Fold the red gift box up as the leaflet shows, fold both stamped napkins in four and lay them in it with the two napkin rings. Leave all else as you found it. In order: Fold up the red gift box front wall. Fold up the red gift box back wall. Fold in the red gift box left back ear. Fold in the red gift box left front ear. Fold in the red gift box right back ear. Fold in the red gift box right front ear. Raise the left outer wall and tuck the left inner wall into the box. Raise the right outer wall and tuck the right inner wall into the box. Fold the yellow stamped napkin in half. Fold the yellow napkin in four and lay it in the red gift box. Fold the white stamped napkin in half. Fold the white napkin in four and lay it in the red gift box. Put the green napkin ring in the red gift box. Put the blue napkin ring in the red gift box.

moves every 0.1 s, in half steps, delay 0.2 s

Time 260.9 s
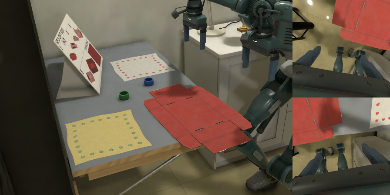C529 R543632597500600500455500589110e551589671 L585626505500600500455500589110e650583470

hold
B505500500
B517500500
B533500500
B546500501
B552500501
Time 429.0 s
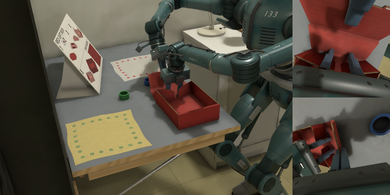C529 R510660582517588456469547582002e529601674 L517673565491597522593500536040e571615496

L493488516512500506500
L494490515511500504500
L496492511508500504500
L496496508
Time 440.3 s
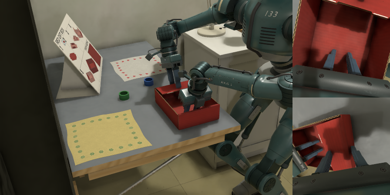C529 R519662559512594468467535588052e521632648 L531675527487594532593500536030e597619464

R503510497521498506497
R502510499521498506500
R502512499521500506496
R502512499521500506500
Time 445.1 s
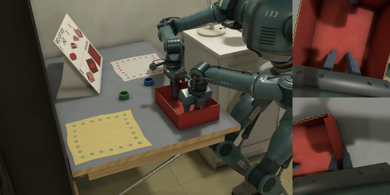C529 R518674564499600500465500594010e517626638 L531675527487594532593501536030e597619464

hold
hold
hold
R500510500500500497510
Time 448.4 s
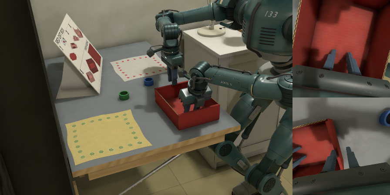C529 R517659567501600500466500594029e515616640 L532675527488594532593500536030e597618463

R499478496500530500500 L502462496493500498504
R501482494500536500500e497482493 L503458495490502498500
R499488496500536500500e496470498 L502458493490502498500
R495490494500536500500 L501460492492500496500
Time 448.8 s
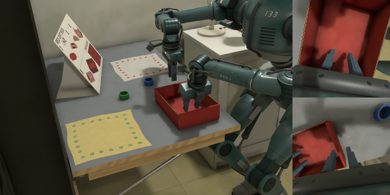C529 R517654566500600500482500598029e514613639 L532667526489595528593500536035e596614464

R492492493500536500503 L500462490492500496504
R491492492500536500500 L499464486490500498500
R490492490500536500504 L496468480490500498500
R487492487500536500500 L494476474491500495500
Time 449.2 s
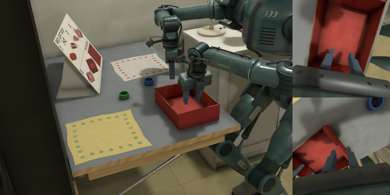C529 R516651565500600500510500600029e514610637 L532658524491597522594501535039e594608464

R486494486500536500505 L489480468491502495500
R484496487500536500500 L488484463489500496500
R486496489500536500500 L487486462489500496500
R488496489500536500500 L487488462489500496500
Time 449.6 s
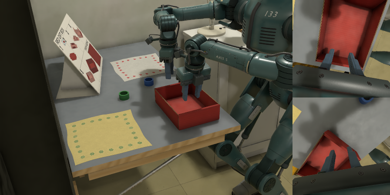C529 R513650562501600500533499594034e513610635 L531653519494599516594500535039e593605465

R488496489501536502500 L487488459490500498500
R487496490500536503500 L487488459490500498500
R488498489498536501504 L487490462490500498500
R488498489500536500500 L488490469492500496500
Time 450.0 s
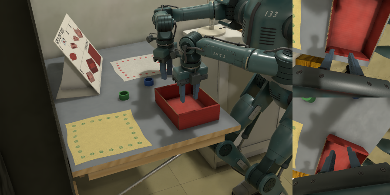C529 R510649560500600501560499580034e513609632 L528650509497600507594500535039e592601465

R490496490500534500500 L491490474493500498500
R488496492500534500500 L494494479494500499500
R488496492500536500500 L496496485496500498500
R490498490500536500500 L497498493
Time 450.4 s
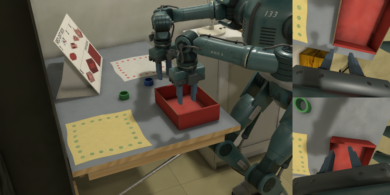C529 R508648557500600500579500561038e513609630 L526648503499600502594500535039e592599466

R490498490500532500503
R492498493500522500500
R495498497500514500500
hold
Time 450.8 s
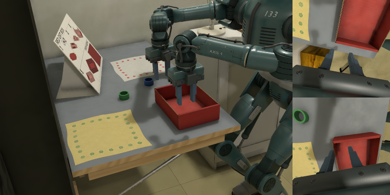C529 R505648556501600500592499539041e513609627 L525647501500600501594500535039e591599466

R499500498
hold
hold
hold
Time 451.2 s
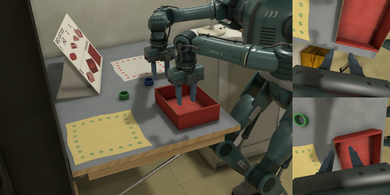C529 R505647555501600500594499535041e513609627 L525647501500600501594500535039e591599466

hold
R501500502
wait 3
B503500499
B514500496
L499502498 B529500492
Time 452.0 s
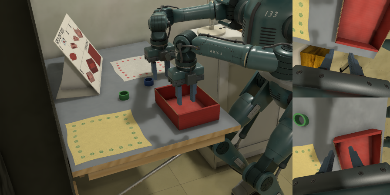C529 R505647555501600500594499535041e512609627 L525647501500600501594500535039e591599466

L496504498500500500500 B543500488
B552499485
R500500500 B557499484
B558499484
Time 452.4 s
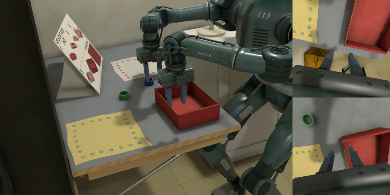C529 R492647552500600500594499533041e499609624 L511647498500600500595500532039e572599460

B553499485
B544499488
B532500491
L503498500 B517500495
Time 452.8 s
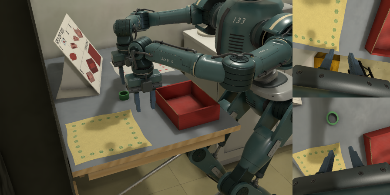C529 R469648549501600500596499528041e480609620 L485648493500600501596500528039e546599453

hold
hold
hold
hold
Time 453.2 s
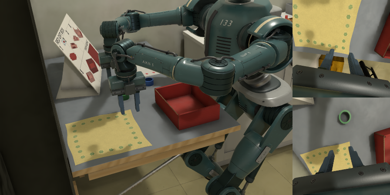C529 R463647548501600500596499527041e477609619 L478647492500600500596500527039e541599452

hold
R500500500
hold
hold
R493506495 L495506494
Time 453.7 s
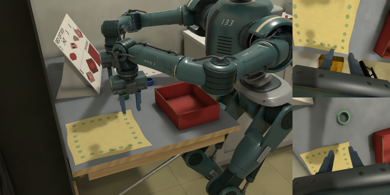C529 R463647548501600500596499527041e477609619 L478647492500600500596500527039e541599452

R484512487500498500500 L486512486500498500500
R467522475500496500500 L474524475500496500500
R455532467500494500500 L465534466500494500500
R450538461498494501500 L457540460500492500500
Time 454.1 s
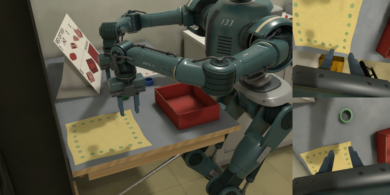C529 R459650545501600500596499528041e477609616 L475650489500600500596500528039e541600452

R447540460500494503500 L455542457500492500500
R447542460500492503500 L456546458498494501500
R453546464 L460550463498494501500
R463554473498496501500 L470556476
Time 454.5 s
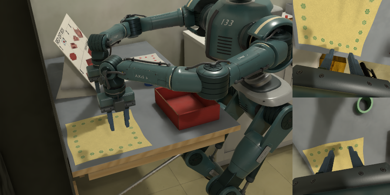C529 R448659536500600500594500533041e477611604 L466659480500600500594500533039e537605456

R475556485 L479556486
R484546493 L488544494
R492530496 L493528498
R497514500 L496512498
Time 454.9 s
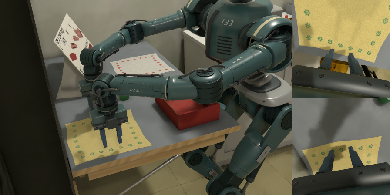C529 R443669532500600500594500535041e478614598 L461669476500600500594500535039e535610460

hold
R500500500
hold
R500502500 L502502499
R501506502 L503508497
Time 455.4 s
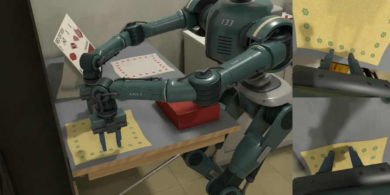C529 R442672532500600500594500535041e479616597 L461672476500600500594500535039e534611461

R504512505 L505514496
R503516503 L503516497e503502497
R500516503 L500514500e498500501
R500512500 L498510501
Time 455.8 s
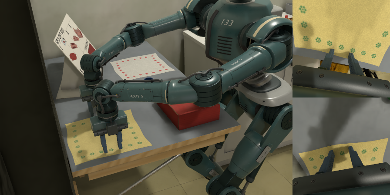C529 R442674533500600500594500535041e479617598 L462675476500600500594500535039e535612460

R500510500 L500508500
R500506500 L500506500
R500504500 L500506500
hold
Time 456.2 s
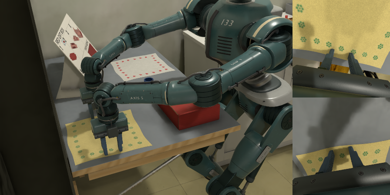C529 R442676533500600500594500535041e479618598 L461676476500600500594500535039e534613460

R500502500500500500497
hold
hold
hold
hold
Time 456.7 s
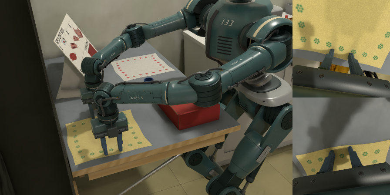C529 R442676533500600500594500535038e479618598 L461676476500600500594500535039e534613461

R497502500500500500496 L500506500500500500496
R497504500 L500504500
R500504500500500500496 L500504500500500500496
R500504500 L502504499500500500496
R500504500500500500496
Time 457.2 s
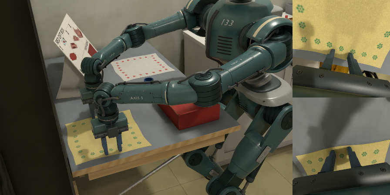C529 R442676533500600500594500535034e479618598 L461676476500600500594500535036e534613461

L499504498500500500496
R500504500500500500496
L500504500500500500496
R499504498500500500496
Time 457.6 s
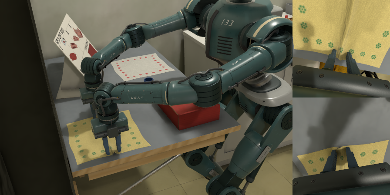C529 R442676533500600500594500535022e479618598 L461676476500600500594500535028e534613461

L499504498500500500496
R500504500500500500496
L500504500500500500496
R500504500500500500496
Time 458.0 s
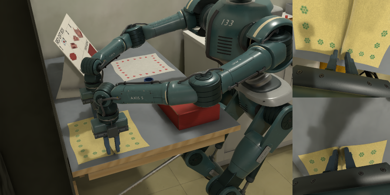C529 R442676533500600500594500535015e479618598 L461676476500600500594500535020e534613461

L502504499500500500496
R500504500500500500497
L499504498500500500497
R498504501500500500497
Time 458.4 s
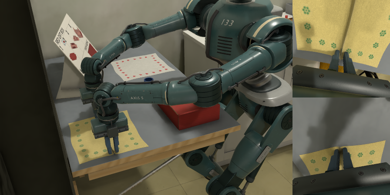C529 R442676533500600500594500535007e479618598 L461676476500600500594501534012e534613460

L500504500500500500497
R500504500
L502504499500500500497
hold
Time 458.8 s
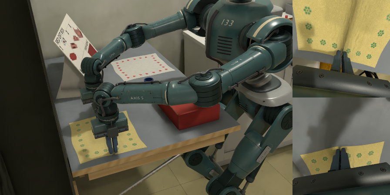C529 R442676533500600500594500535002e479618598 L461676476499600500594501534003e534613460

R500504500501500502506
hold
hold
L499504498499498498506
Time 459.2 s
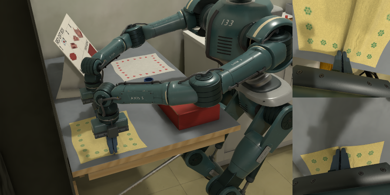C529 R442676533500600500594500535002e479618598 L461676476499600500594501534002e535613460

hold
L500504500500500500500
hold
hold
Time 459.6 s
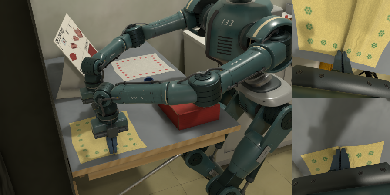C529 R442676533499600500594501535002e479618598 L461676476500600499594500535002e534613461

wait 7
R500498500 L500498500
R500488500 L500488500
R500472500 L500474497
R500458500 L502460499
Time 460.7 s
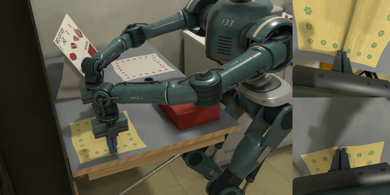C529 R442676533500600500594500535002e479618598 L461676476500600500594501535002e534613460

R500452500 L500454500
R498452501 L500452500
R498452501 L500452500
R500452500 L500452500
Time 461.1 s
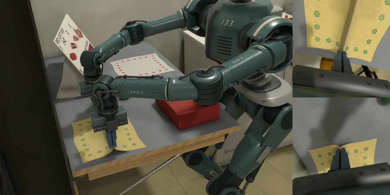C529 R442667533499600500594501535002e478613598 L461667476499600500594501535002e535608459

R500452500 L500452500e497470500
R503452500 L503452500
R507452502 L507452502
R508452504 L510452502
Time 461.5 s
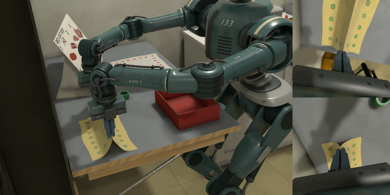C529 R442658533500600500594500535002e478610598 L461658476499600500594501535002e535604459

R508454504 L510454502
R508458504 L510460502
R507470502 L507472502
R507482502 L504480502
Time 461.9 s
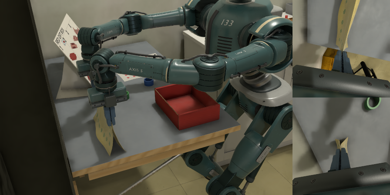C529 R444646534499600500594501535002e477604599 L463646476499600500594501535002e536598457

R504492502
R500496500
hold
hold
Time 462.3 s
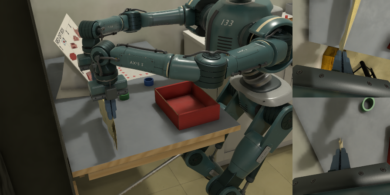C529 R445642534499600500594501535002e477602600 L464643477499600500594501535002e536597457

L500500500
hold
hold
hold
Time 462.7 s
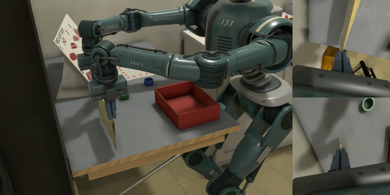C529 R445642534500600500594500535002e477602600 L464643477500600500594500535002e536597457

hold
hold
hold
hold
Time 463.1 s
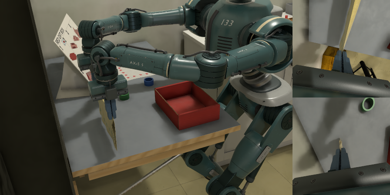C529 R445642534500600500594500535002e477602600 L464643477500600500594500535002e536597457

R504502505 L505502503
R510506512 L512504511
R518510522 L521508519
R524516527 L529512526
R530522524 L533518525
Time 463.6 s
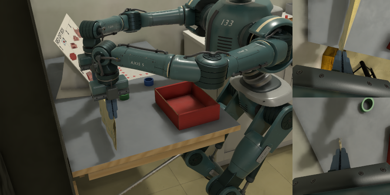C529 R447643536499600500594501535002e477604603 L466643478499600500594501535002e538598456

R533526522500500500500 L536522522498500501500e522506477
R536526519498500501500 L536526519500500503500e525504474
R536526519500500503500 L538526518500500503500e524508475
R535526518500500503500 L537526517500500503500e519514479
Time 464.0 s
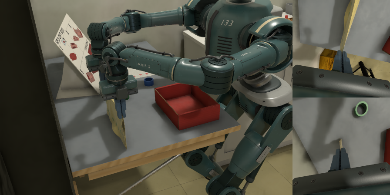C529 R452647540499600500594501535002e476607610 L472647483499600499594502535002e540599452

R535528515500500503500 L535526515e522512480
R534526514498500504500 L535526515500500503500e519512482
R533526512 L536526512498500504500
R533526512498500504500 L536526512498500504500
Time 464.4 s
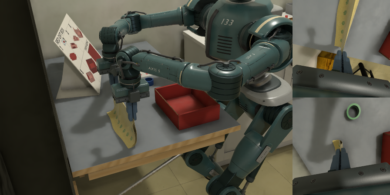C529 R461654544496600499594505535002e477611618 L481653487496600499594504535002e546602447

R533526512 L533528512498500504500
R531526513498500504500 L533526512
R529524510 L530526509498500504500
R526526510500500503500 L528526509498500504500
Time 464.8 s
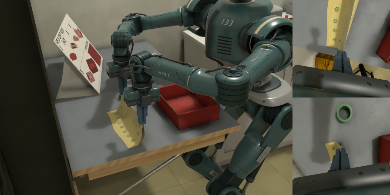C529 R468659547493600497594508535002e478614622 L488659490493600497593508535002e550605443

R526526510498500504500 L526526510498500504500
R523526510498500504500 L526526510498500504500
R523524510498500504500 L525524508498500504500
R522522508498500504500 L521522506498500504500
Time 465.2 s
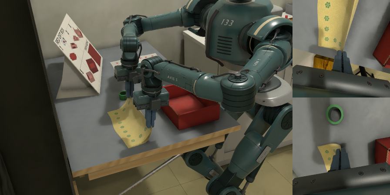C529 R474665549490599496593511534002e479617626 L494665493490599496593511535002e553608441

R519522508498500504500 L519522508
R519522508500500503500 L519522508500500503500
R519520508500500503500 L519522505498500504500
R516518507500500503500 L518520506498500504500
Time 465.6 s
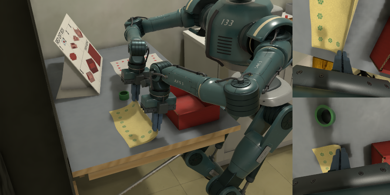C529 R478669550487599495593514534002e480619628 L498669494487599495593514535002e555610441

R515518506500500503500 L515518506500500503500
R511514504 L511514504
R507508502498500501500 L507508502498500501500
L504504502
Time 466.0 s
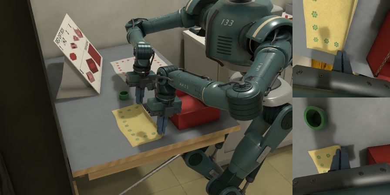C529 R482674552484599494592516534002e481622629 L502674496484599494592517535002e557612440

hold
R500500500
hold
R500500500500500500512 L499500498500500500512
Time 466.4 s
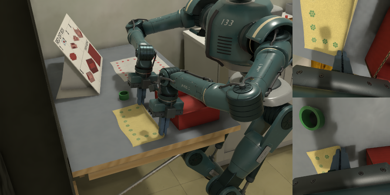C529 R482674552484599494592517534002e481622629 L503675496484598494592517534002e557613440

hold
L500500500
hold
R500500500500500500512 L500500500500500500512
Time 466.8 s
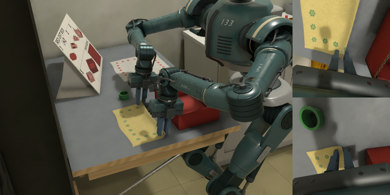C529 R482674552484599494592517534014e481622629 L503675496484598494592517534014e557613440

L500498500
R500496500500500500507 L500496500500500500507
R500490500502500499500 L500490500502500499500
R501482502502500496500 L503482500502500496500
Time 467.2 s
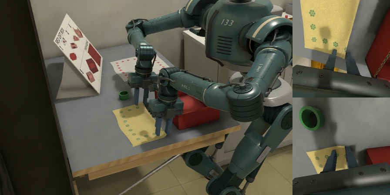C529 R482674552484599494592517534030e481622629 L503675496484598494592517534030e557613440

R503470500502500493500 L503472500502500493500e496480501
R501462502502500493500 L501462502502500493500e496472498
R500456500504500492500 L501456502502500490500e494476499
R500456500506500488500 L503456500504500486500e493482503
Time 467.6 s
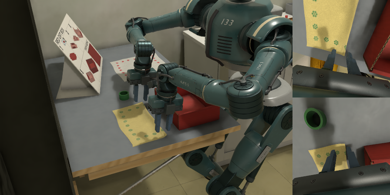C529 R483668552488599495593513534030e480619629 L503669496488599495593513535030e556609440

R499462498506500488500 L500462500506500488500
R500474500504500492500 L500474500504500492500
R500488500502500496500 L500488500
R500496500
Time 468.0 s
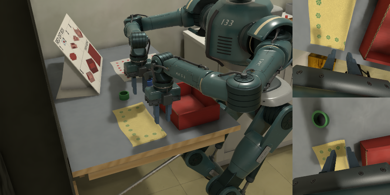C529 R483660552496600499594504535030e479616627 L504661496496600499594504535030e555605440

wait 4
R498502501
hold
hold
hold
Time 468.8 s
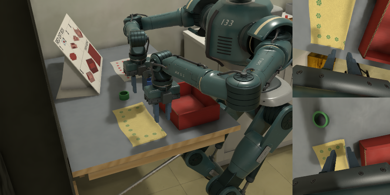C529 R482660553496600499594504535030e479616627 L504660496496600499594504535030e555605440

R500500497500494500500 L496500498502506499500
R500500497500488500503 L492498499500512497503
R501498494501480502500 L486498501502520496500
R499496493501472504500 L480498501502528496500
